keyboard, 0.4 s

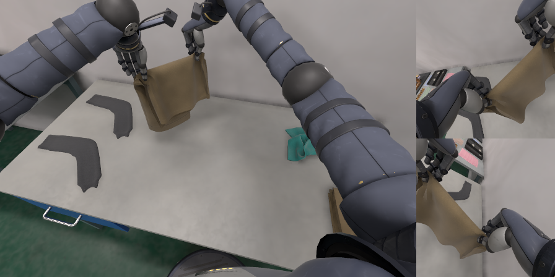R -48 316 617, -1 100 2, -81 -2 59, 2, tips 20 33 124, 21 51 126, 4 48 126, -13 47 122, -28 49 109. L -197 313 498, -1 100 3, 40 3 -91, 1, tips 14 -34 124, 21 -49 125, 3 -50 127, -13 -47 122, -27 -49 110. Base. Head -12 52. Camera 1454, 0 79 62, 100 0 0

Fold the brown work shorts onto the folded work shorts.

R> x2 L> x1
